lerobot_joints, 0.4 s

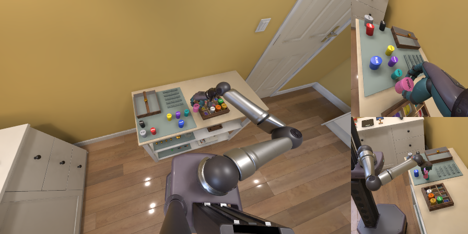R joints 64 94 92 106 -79 59 -25, 512 27 142, -1 0 -100, 46 89 -1, 33, tips 15 23 124, 25 70 125, 5 70 125, -10 42 56, -22 42 51. Torso joints 743. Base. Camera 10 155 813, 51 2 -86, 4 -100 0
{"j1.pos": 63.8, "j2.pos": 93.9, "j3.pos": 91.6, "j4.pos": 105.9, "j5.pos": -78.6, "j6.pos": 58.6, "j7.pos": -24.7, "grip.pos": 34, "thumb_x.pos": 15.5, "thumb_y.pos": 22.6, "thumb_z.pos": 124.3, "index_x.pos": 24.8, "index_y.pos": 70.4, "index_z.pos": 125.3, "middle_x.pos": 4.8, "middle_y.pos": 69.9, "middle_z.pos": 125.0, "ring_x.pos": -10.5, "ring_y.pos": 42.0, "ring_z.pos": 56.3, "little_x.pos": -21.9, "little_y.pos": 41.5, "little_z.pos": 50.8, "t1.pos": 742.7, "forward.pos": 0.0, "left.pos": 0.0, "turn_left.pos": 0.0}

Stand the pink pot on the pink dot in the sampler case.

{"j1.pos": 63.9, "j2.pos": 95.6, "j3.pos": 94.8, "j4.pos": 86.4, "j5.pos": -70.4, "j6.pos": 67.6, "j7.pos": -45.5, "grip.pos": 18, "thumb_x.pos": 20.2, "thumb_y.pos": 64.3, "thumb_z.pos": 106.2, "index_x.pos": 21.2, "index_y.pos": 46.6, "index_z.pos": 117.3, "middle_x.pos": 4.9, "middle_y.pos": 48.5, "middle_z.pos": 115.9, "ring_x.pos": -10.7, "ring_y.pos": 42.2, "ring_z.pos": 56.2, "little_x.pos": -21.2, "little_y.pos": 40.7, "little_z.pos": 51.5, "t1.pos": 742.6, "forward.pos": -0.1, "left.pos": -0.1, "turn_left.pos": 0.0}
